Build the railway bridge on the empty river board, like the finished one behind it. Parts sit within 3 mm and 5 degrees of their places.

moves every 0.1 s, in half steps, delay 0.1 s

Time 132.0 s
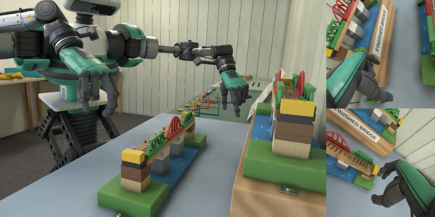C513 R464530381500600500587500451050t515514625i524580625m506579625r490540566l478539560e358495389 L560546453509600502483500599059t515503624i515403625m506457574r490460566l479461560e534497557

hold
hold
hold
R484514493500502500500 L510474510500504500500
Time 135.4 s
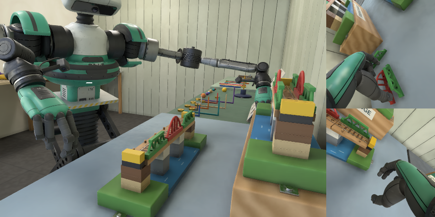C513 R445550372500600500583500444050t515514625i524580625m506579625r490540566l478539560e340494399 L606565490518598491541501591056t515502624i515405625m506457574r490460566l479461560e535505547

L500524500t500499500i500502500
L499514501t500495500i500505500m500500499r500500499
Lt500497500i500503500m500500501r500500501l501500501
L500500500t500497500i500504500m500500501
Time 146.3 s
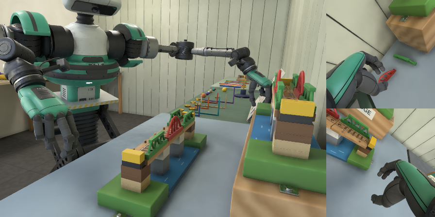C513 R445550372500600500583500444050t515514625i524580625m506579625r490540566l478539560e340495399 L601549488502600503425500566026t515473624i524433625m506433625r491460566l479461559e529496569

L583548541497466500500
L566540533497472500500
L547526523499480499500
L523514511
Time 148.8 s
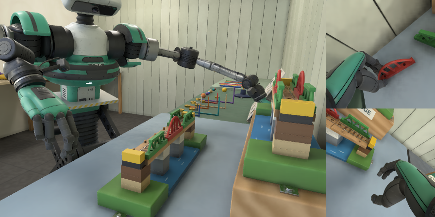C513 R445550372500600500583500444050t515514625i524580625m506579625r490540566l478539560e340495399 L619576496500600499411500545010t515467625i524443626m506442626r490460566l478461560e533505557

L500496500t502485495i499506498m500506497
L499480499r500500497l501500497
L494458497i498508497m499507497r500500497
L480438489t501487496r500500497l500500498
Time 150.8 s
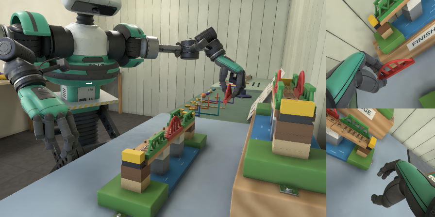C513 R445550372500600500583500444050t515514625i524580625m506579625r490540566l478539560e340495399 L558533458500600500410500543008t515465624i523443626m506443625r490458556l478459551e535495555

L406498439499498501500e513496429
L404498441e510498421
L404500441e506502414
L407496441
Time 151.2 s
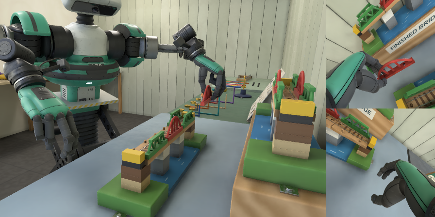C513 R445550372500600500583500444050t515514625i524580625m506579625r490540566l478539560e340495399 L538533446500600500409500542008t515465624i523443626m506443625r490458556l478459551e537495540

L407496441
L404500441501498501500
L406504442e478498399
L410518444500500500500e474502408
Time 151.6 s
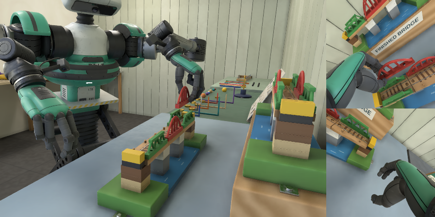C513 R445550372500600500583500444050t515514625i524580625m506579625r490540566l478539560e340495399 L518532433500600500409499542008t515465624i523443626m506443625r490458556l478459551e536496520

L421530452e472510423
L447542468500500500500
L474546483
L490548496
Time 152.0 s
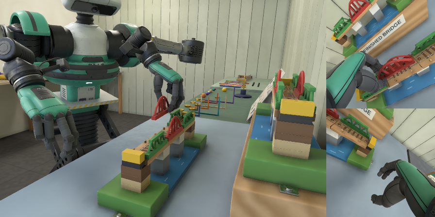C513 R445550372500600500583500444050t515514625i524580625m506579625r490540566l478539560e340494399 L504539424500600501409500541008t515465624i523443626m506443625r490458556l478459551e531497504

L497540500
L500524500
hold
L500500500
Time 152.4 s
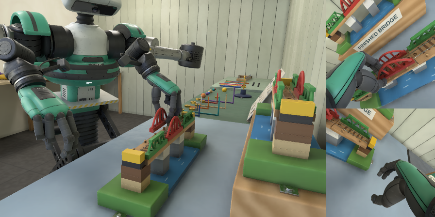C513 R445550372500600500583500444050t515514625i524580625m506579625r490540566l478539560e340495399 L504546424500600500409500541008t515465624i523443626m506443625r490458556l478459551e530502503

hold
hold
L500506503496500499500
L500512506493500499500
L501512504
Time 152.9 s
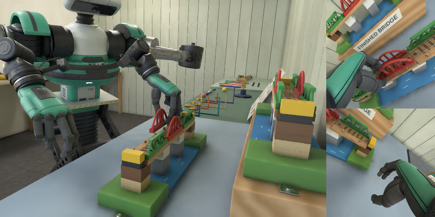C513 R445550372500600500583500444050t515514625i524580625m506579625r490540566l478539560e340494399 L504547424500600499409501541008t515465624i523443626m506443625r490458556l478459551e530502504

L501510501
L500510500
L499510499
L500510500
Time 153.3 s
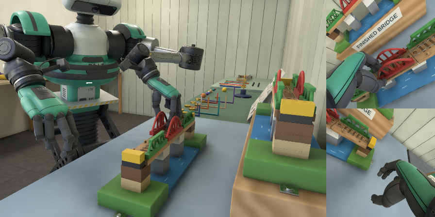C513 R445550372500600500583500444050t515514625i524580625m506579625r490540566l478539560e340494399 L504550424500600497409501541008t515465624i523443626m506442625r490458556l478459551e530503505

L500510500
hold
hold
Lt501490497i500505498m500505498r500499500
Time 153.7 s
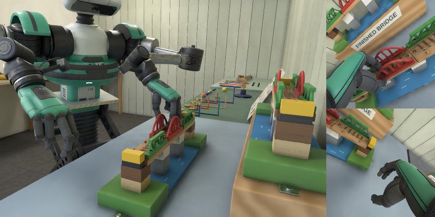C513 R445550372500600500583500444050t515514625i524580625m506579625r490540566l478539560e340494399 L504551424500600497409501541008t515465624i523443626m506443625r490458556l478459551e530504505

L499500501t500496499i500502499m500502499
Lt500501500i500499500m500499500r500501500
Lt500501500i499499500m500499500r500501500
Lt500502500i499498500m500498500
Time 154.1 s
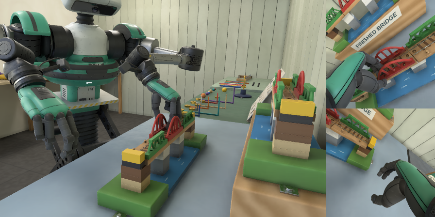C513 R445550372500600500583500444050t515514625i524580625m506579625r490540566l478539560e340495399 L504551424500600497409501541010t515467625i524442626m506441625r490458556l478459551e530504505

L499498501t500502500i500497500m500497500
Lt500505500i500493500m500494500r500500501l500501501
L499494501i500493500m500494500r500502503l501502503
L500476500i500496500m500496500r500501506l501502505e503484500
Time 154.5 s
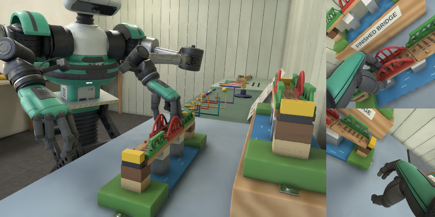C513 R445550372500600500583500444050t515514625i524580625m506579625r490540566l478539560e340495399 L503551424500600497409501541019t515471625i523437625m506437625r490459557l478459552e530504505

L500454500e503474497
L500436500r500500503e503470497
L503432503500502500500t501501500i500499500m500498500r500500502l500500502e504472501
L526436511500510500500r500500502e515472528
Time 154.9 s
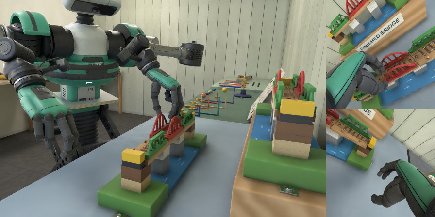C513 R445550372500600500583500444050t515514625i524580625m506579625r490540566l478539560e340494399 L503541424500600497409501542023t515472625i523434625m506434625r490460562l479461556e531500504

L554450522500520500500t500501500m500499500r500500502l500500502
L578474531501528501500r500500502
L590500537503532500500r500500502l501500502
L593518539501534499500
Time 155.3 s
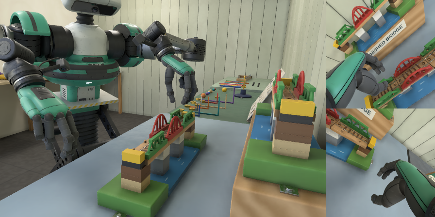C513 R445550372500600500583500444050t515514625i524580625m506579625r490540566l478539560e340495399 L516533429499600498417501556025t515473625i523433625m506433625r490460565l478461558e535496516

L593524539500536500500l500500501
L593528539500536500500e502504599
L591532538501534499500e496500585
L590532537501534499500
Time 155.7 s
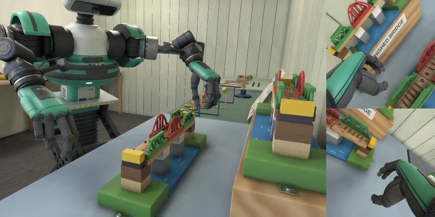C513 R445550372500600500583500444050t515514625i524580625m506579625r490540566l478539560e340495399 L535538437499600498434501575026t515473625i523433625m506433625r490460566l478461560e537498538

L585530535500532500500
L568524530500526500500
L547516520500518500500
L524508509501510499500
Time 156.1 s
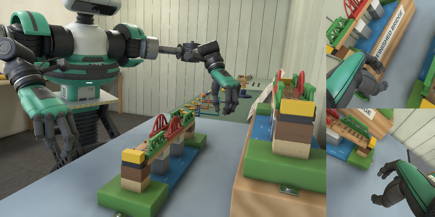C513 R445550372500600500583500444050t515514625i524580625m506579625r490540566l478539560e340494399 L551544444499600499451501587026t515473625i523433625m506433625r490460566l478461560e536498550

hold
hold
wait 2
R500502500 L500502500
R500512500e501514499 L499514499e501530499
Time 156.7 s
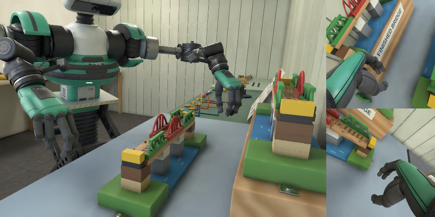C513 R445550372500600500583500444050t515514625i524580625m506579625r490540566l478539560e340494399 L553545445499600499454500589026t515473625i523433625m506433625r490460566l478461560e535498551

R500532500501500501500e503534497 L499534499500500503500e501568496
R500548500e501548496 L500552500e501594496
R500552497e500548497 L501552499e501596496
R500546497e500546497 L500548500e501594496
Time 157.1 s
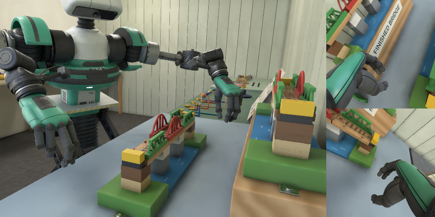C513 R445557372499600501583501444050t515514625i524580625m506579625r490540566l478539560e341500399 L553551445498600499454500589026t515473625i523433625m506433625r490460566l478461560e536510550

R500536500e499540499 L499534501e501588493
R499518501499500499500e497522500 L499516501e500570492
R499500501 L499500501499500499500e497542494
hold
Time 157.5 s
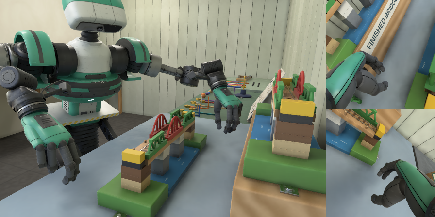C513 R445565372500600500583500444050t515514625i524579625m506579625r490540566l478539560e341508398 L553559445499600499454500589026t515473625i523433625m506433625r490460566l478461560e536529549

R499498501
hold
hold
E500496
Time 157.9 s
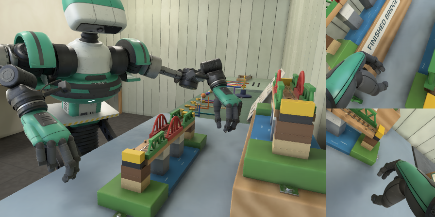C513 R445564372500600500583500444050t515514625i524580625m506579625r490540566l478539560e340508398 L553558445500600499454501589026t515473625i523433625m506433625r490460566l478461560e536530549

E500481
E500466
E500463
hold
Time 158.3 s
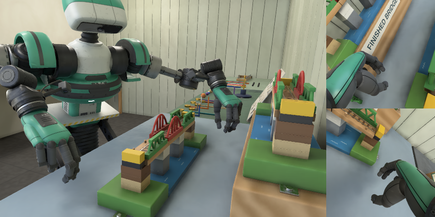C513 R445564372500600500583500444050t515514625i524580625m506579625r490540566l478539560e340508398 L553559445499600499454501589026t515473625i523433625m506433625r490460566l478461560e536530549

hold
hold
hold
hold
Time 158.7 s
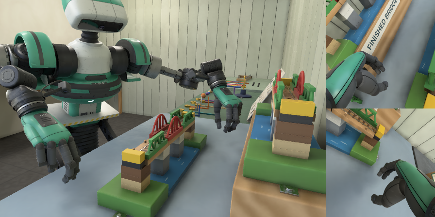C513 R445564372500600500583500444050t515514625i524580625m506579625r490540566l478539560e340508398 L553559445499600499454501589026t515473625i523433625m506433625r490460566l478461560e536530549

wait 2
L509474511500506500500
L516446524500514500500
L526424539500524500500
L536420549501532501500
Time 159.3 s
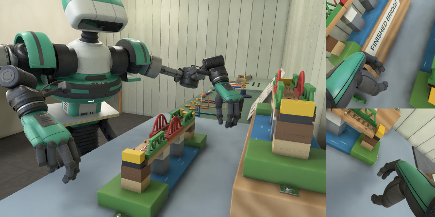C513 R445564372500600500583500444050t515514625i524580625m506579625r490540566l478539560e340508398 L555553447499600499458501591026t515473625i523433625m506433625r490460566l478461560e536528550

L545438554501536501500
L550458551500536500500
L560450536501532499500
L571434519501526499500
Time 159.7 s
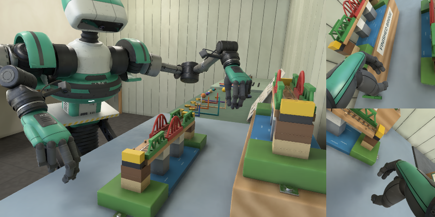C513 R445564372500600500583500444050t515514625i524580625m506579625r490540566l478539560e340508398 L563540458499600499482500598026t515473625i523433625m506433625r490460566l478461560e536523555

L584448508503524500500
L596480507503526500500
L599518507501526499500
L595548508501524499500
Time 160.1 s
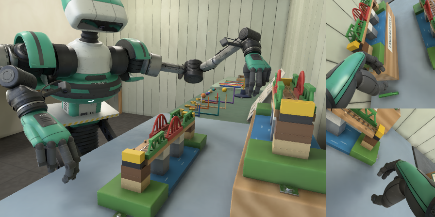C513 R445564372500600500583500444050t515514625i524580625m506579625r490540566l478539560e340508398 L581530461499600500501500600026t515473625i523433625m506433625r490460566l478461560e540520542

L574576507501518499500
L551596505503514497500
L535608504501508496500
L525606502500506497500
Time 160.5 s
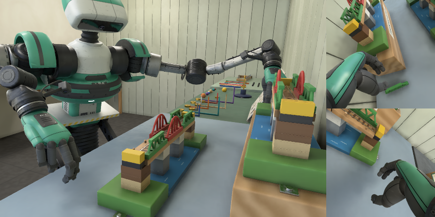C513 R445564372500600500583500444050t515514625i524580625m506579625r490540566l478539560e340508398 L597544462499600500516500599026t515473625i523433625m506433625r490460566l478461560e540520530

L517588503501504499500
L510562501
L504530501
L501510501
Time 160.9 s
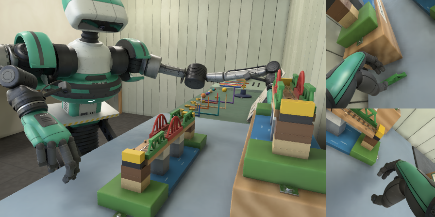C513 R445564372500600500583500444050t515514625i524580625m506579625r490540566l478539560e340508398 L602563462499600501519500598026t515473625i523433625m506433625r490460566l478461560e539525526

hold
hold
L501510501497502500500t500497500i500503500m500503500
L503520503i500501500m500501500
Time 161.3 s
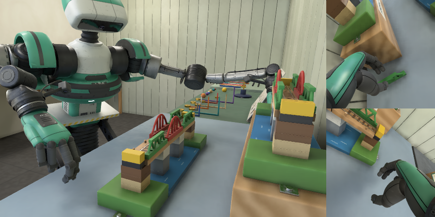C513 R445564372500600500583500444050t515514625i524580625m506579625r490540566l478539560e340508398 L602564463500600500519500598025t515473625i523433625m506433625r490460566l478461560e539525526

L501522504t501493498i500503499m500503499r500500499l501500499
L501518501499500499500t500496500i500505500m500505500r500501500l501500500
L500512500t500497500r500500501
Li500504500m500504500r500500501
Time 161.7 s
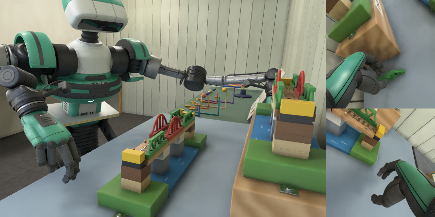C513 R445564372500600500583500444050t515514625i524580625m506579625r490540566l478539560e340508398 L602569463500600499520501598015t515468624i523438625m506437625r490460566l479461559e539527526

L499502501t500497500i500505500m500505500
Lt500496500i500505500m500505500
Li500505500m500505500
L500498500t500501500i500504500m500505500
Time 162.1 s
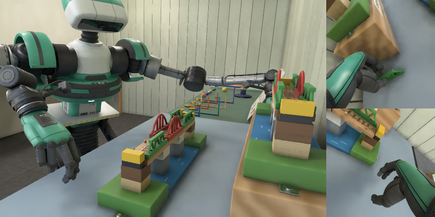C513 R445564372500600500583500444050t515514625i524580625m506579625r490540566l478539560e340508398 L602569463500600499520501598007t515465624i523443626m506443625r490460567l479461560e539528527

Lt500496499i500502499m500501499r500500499
Lt501490497i499503498m500502498r500500497l500499498
Lt501485495i499504498m499504497l500500497
L500496500i499505498r500500497l501500497
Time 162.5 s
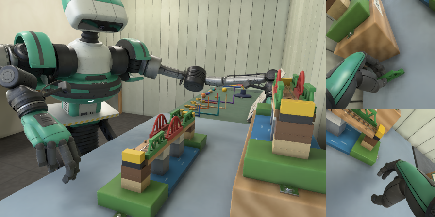C513 R445564372500600500583500444050t515514625i524580625m506579625r490540566l478539560e340508398 L602569463500600499520501598005t515464624i523444625m507444625r490460565l479461558e539528527

L500478500t501488496i499507498m499506497r500500497l501500497
L500458500r500500497
L497442500r500500497l500500498e507474504
L494432497r500500497l500500498e507470507
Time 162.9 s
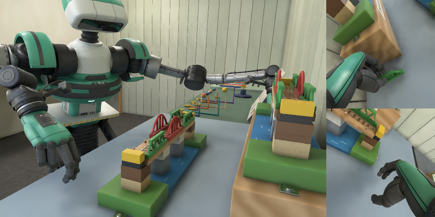C513 R445564372500600500583500444050t515514625i524580625m506579625r490540566l478539560e340508398 L602564463500600499520501598004t515463624i524444626m506444625r490460561l479461555e539526527

L489416495500498500500
L483404492500494500500r500499497l500499498
L477392489500492500500
L473390488500492500500
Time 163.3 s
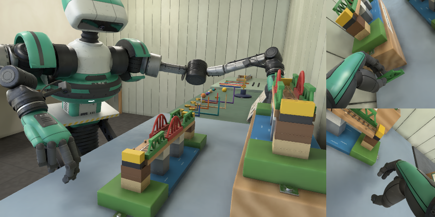C513 R445564372500600500583500444050t515514625i524580625m506579625r490540566l478539560e340508398 L599545461501600499517501599004t515463624i524444626m506444625r490460558l479460552e540520528

L469392486499492501500
L463396484499490501500r499499499l500499499
L452402478500486500500
L439412474500484500500
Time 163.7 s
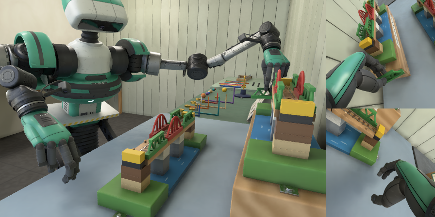C513 R445564372500600500583500444050t515514625i524580625m506579625r490540566l478539560e340508398 L592523458500600499510501599004t515463624i524444626m506444625r490459557l478459551e541514528

L424430466500480500500i498507497r500498499l500499500e500490511
L414452462500476500500e500498514
L406486459499474501500e499514518
L403516456499474501500e498524520
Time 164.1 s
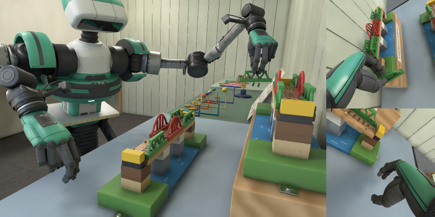C513 R445564372500600500583500444050t515514625i524580625m506579625r490540566l478539560e340508398 L575510451501600499494501600004t515464624i523444625m506444625r490457556l478458551e541512530

L403534456500474503500
L403538456500474503500
L403538456499472501500
L403536456499472501500
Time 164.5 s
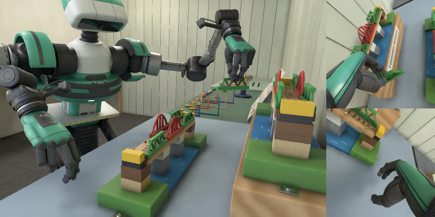C513 R445564372500600500583500444050t515514625i524580625m506579625r490540566l478539560e340508398 L555517442501600500475500597004t515464624i523444625m506444625r490457556l478458551e541517533

L403534454499472501500
L404530449499472501500
L406524442501470501500
L408516436501468501500e489492411
